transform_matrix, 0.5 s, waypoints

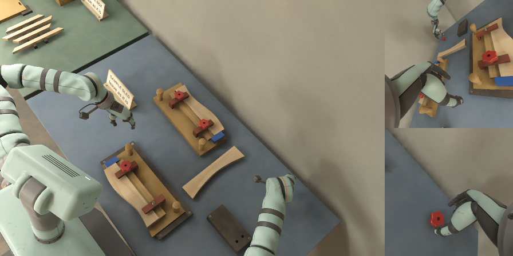R 712 -248 876, -1 0 -100, 100 3 -1, 39, tips 13 4 105, 12 75 105, 5 37 63. L 418 255 961, 0 0 -100, -63 78 0, 33, tips 13 -8 104, 13 -70 105, 5 -37 62. Base. Camera 122 -372 2066, 37 36 -86, 76 -65 5
right matrix: -0.027 1.000 -0.006 0.712 1.000 0.027 0.002 -0.248 0.002 -0.006 -1.000 0.876; gripper: 0.039; thumb: 0.013 0.004 0.105; index: 0.012 0.075 0.105; middle: 0.005 0.037 0.063
left matrix: -0.777 -0.630 -0.002 0.418 -0.630 0.777 -0.001 0.255 0.002 0.000 -1.000 0.961; gripper: 0.033; thumb: 0.013 -0.008 0.104; index: 0.013 -0.070 0.105; middle: 0.005 -0.037 0.062
base: 0.000 0.000 0.000

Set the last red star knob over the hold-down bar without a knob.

right matrix: -0.019 1.000 -0.006 0.709 1.000 0.019 0.001 -0.249 0.001 -0.006 -1.000 0.864; gripper: 0.033; thumb: 0.013 0.008 0.105; index: 0.012 0.068 0.105; middle: 0.006 0.037 0.062
left matrix: -0.778 -0.629 -0.002 0.418 -0.629 0.778 -0.001 0.255 0.002 0.000 -1.000 0.961; thumb: 0.013 -0.007 0.104; middle: 0.005 -0.036 0.061
